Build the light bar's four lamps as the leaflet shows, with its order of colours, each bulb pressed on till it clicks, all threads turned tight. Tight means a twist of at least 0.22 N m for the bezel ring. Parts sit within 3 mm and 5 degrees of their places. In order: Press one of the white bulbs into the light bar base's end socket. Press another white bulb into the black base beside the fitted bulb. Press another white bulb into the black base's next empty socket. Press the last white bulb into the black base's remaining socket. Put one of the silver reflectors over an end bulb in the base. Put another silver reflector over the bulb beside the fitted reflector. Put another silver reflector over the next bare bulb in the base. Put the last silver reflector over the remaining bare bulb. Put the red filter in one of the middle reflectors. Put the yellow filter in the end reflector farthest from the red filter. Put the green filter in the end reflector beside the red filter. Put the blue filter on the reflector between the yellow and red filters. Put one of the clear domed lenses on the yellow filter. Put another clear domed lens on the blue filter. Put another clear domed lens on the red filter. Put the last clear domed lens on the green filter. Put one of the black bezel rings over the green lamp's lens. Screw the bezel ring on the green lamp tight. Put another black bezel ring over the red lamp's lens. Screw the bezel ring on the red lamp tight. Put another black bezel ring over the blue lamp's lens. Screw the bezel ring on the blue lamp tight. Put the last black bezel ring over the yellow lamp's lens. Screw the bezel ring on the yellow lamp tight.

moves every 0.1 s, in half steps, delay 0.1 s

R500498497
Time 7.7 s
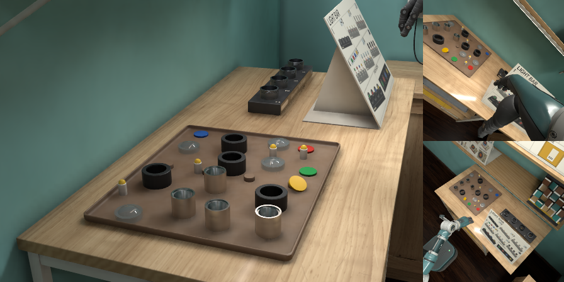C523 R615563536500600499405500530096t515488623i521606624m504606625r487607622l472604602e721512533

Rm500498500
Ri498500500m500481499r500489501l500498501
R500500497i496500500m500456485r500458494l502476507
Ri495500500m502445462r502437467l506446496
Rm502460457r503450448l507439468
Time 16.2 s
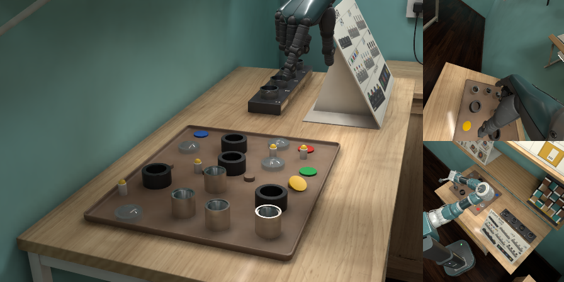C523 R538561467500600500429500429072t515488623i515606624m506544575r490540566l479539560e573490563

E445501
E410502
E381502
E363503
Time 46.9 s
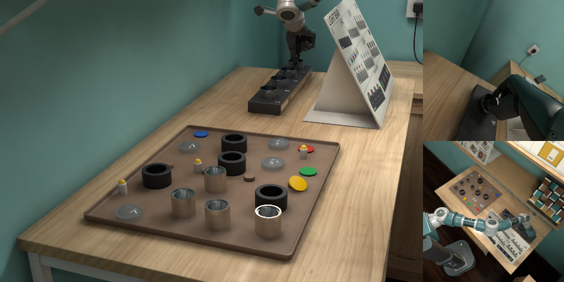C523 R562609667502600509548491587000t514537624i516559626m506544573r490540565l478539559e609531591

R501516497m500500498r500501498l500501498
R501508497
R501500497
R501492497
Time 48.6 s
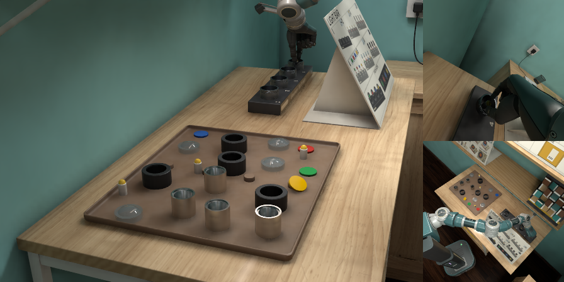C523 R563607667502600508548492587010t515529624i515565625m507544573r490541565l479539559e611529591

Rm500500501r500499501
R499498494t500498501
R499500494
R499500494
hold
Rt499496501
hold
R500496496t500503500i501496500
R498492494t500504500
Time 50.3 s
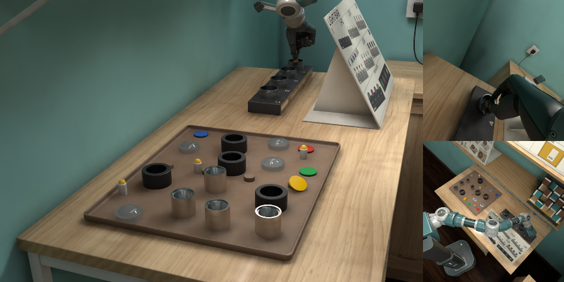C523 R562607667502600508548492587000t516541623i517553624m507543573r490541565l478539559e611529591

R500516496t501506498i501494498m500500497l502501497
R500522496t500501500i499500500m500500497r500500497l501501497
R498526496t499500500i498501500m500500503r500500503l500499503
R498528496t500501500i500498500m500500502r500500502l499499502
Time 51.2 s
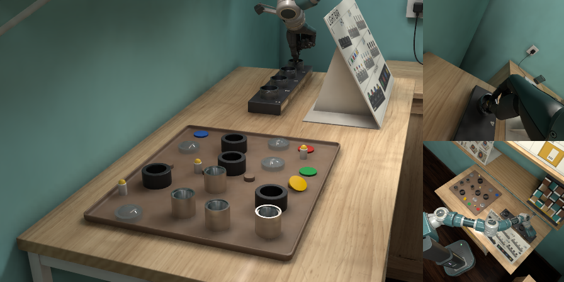C523 R562607667502599510548490587000t515542622i517553624m507543571r490540563l479540557e609531591

R500518496
R500508496
R500500496
R500494496
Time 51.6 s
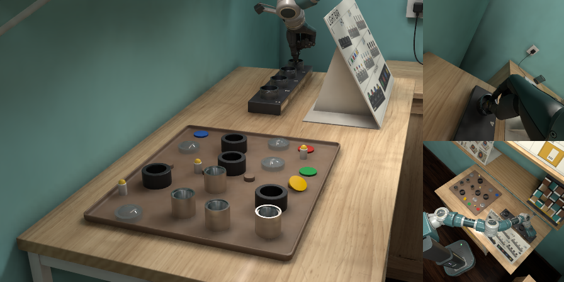C523 R562607667502600509548491587000t515541623i517553624m507543571r490540563l479540557e610530591

R502494495m500500499r500500499l500500499
R501494493t500503499i500498499
Rt501504499i501497499m500500499
Rt501505499i501495498m500500498r499501498l500500499
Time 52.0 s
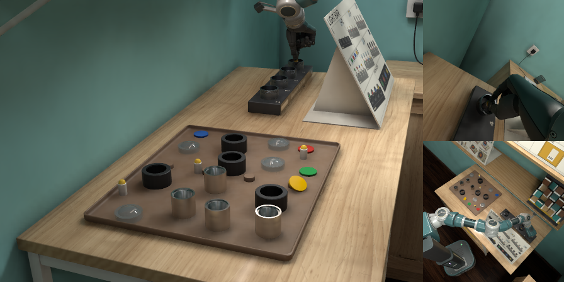C523 R562606667502600508548492587000t515541623i517553624m507543570r490540562l479540556e611529591

Rt501506498i501494498m500500497l500501498
Rt500496501i499503501m499500504r500500502l500500502
R503498497r500500502l500500503
R504500498i499503501r500500502
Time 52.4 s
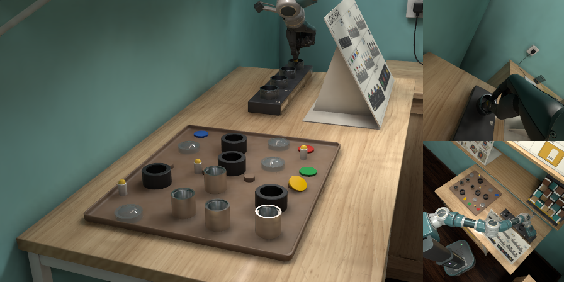C523 R562606667502600508548492587000t515539623i516555625m506543573r490541563l478540557e611529591

Rt500498501r500500502l500500502
Rr500500502
hold
Rr500499501
R499486494t500494500i499506500l501499500
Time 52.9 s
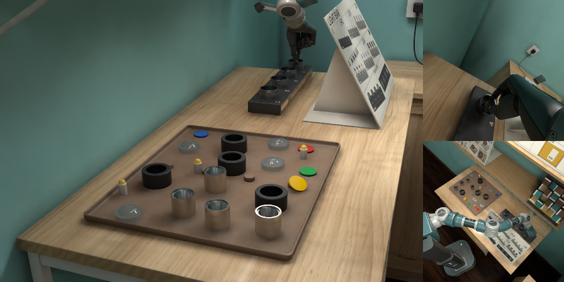C523 R563606667502600508548492587000t515537624i516556625m506543574r490541565l478540559e611529591

R499466492t500489500i499511500
R490456476500492500500t500488500i499512500
R475460448500480500500e514458503
R459470422499470498500e515456500
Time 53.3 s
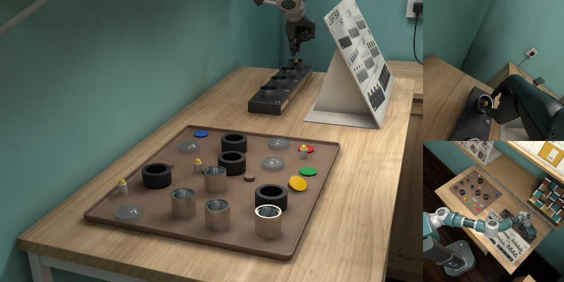C523 R560600662502600508542492590015t515526624i515568625m506544574r490540566l479539559e615522592

R449482407499466498500e510464498
R442494401499464498500e503476497
R441500399499464498500e492484497
R441502399498464501500e488486497
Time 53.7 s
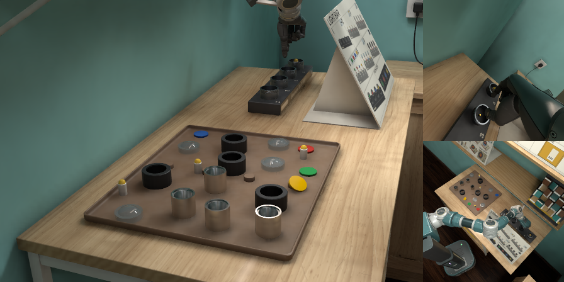C523 R548598643501600509518491598017t515524624i515569625m506544574r490540566l479539559e616515591

R443502398498466501500e483490496
R445502398497466499500
R443504398499464498500
R443504398499464498500
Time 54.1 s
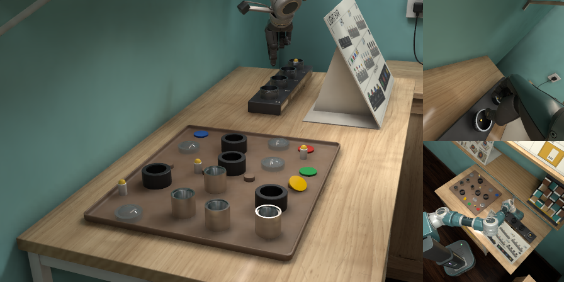C523 R536598622500600508493492599017t515524624i515569625m506544574r490540566l479539559e613512590

R443504398497466499500
R443502398497466499500
R443502398497464499500
R443502398500464500500e457512490
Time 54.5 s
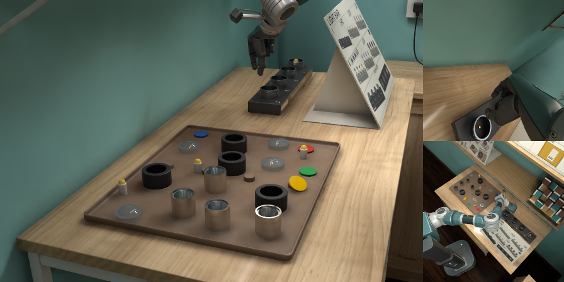C523 R524599601499600507468494594017t515524624i515569625m506544574r490540566l479539559e606512589

R444502400500466500500e454516489
R443504398499466498500e451514487
R443504398497464499500e447518484
R443504398497464499500
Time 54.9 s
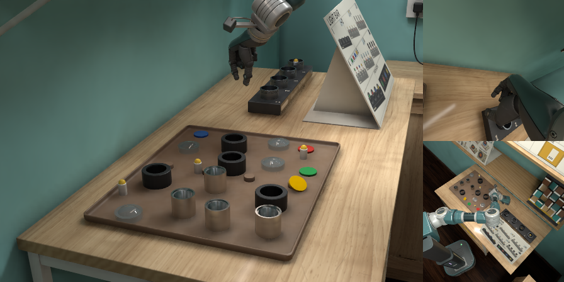C523 R512600580499600506445495583017t515524624i515569625m506544574r490540566l479539559e596515586

R444502400498464501500
R444502400500466500500
R444502400499466498500
R443502398499464498500
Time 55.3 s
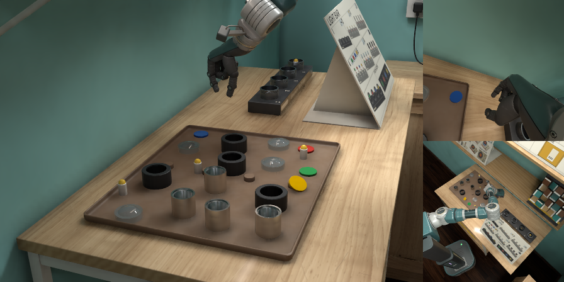C523 R500601560498600505426496567017t515524624i515569625m506544574r490540566l479539559e585518581

R444504400498464501500
R444504400498466501500e445526465
R446502401499466498500
R445502399499464498500
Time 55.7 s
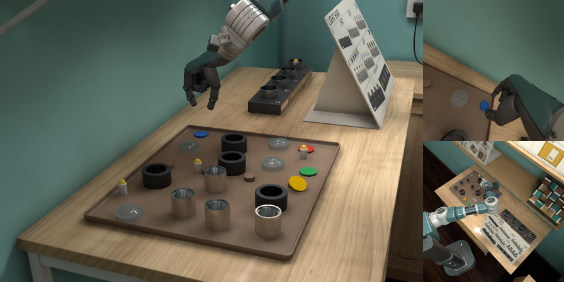C523 R488602539498600503411497546017t515524624i515569625m506544574r490540566l479539559e573522574

R444502402498464501500
R444502400498466501500
R446502401498466501500
R445502399499464498500
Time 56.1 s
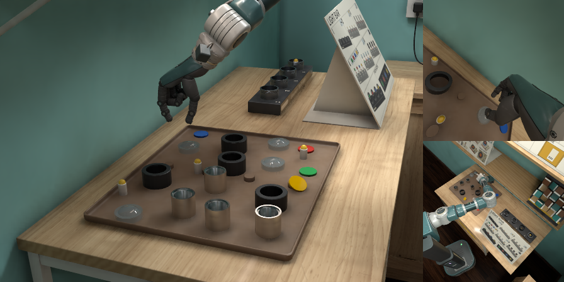C523 R476603518499600502403498522017t515524624i515569625m506544574r490540566l479539559e562526563

R444502402499464498500
R444502402498466501500
R447506403498466501500
R448508405498464501500
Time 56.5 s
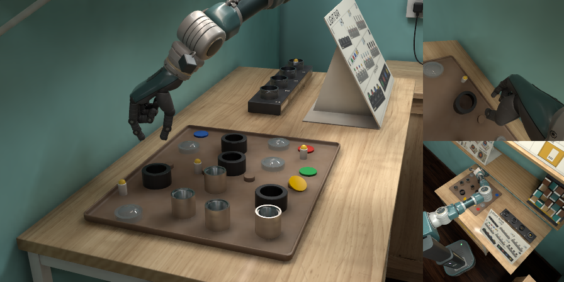C523 R464604497500600501400500497017t515524624i515569625m506544574r490540566l479539559e552531548

R449514407498464501500e460522408
R458522422498470501500
R472528445498476501500
R488528472500484500500
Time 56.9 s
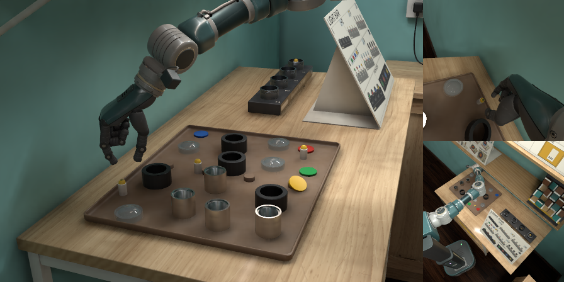C523 R454609481500600500403500475017t515524624i515569625m506544574r490540566l479539559e545536531

R497512493
hold
hold
hold
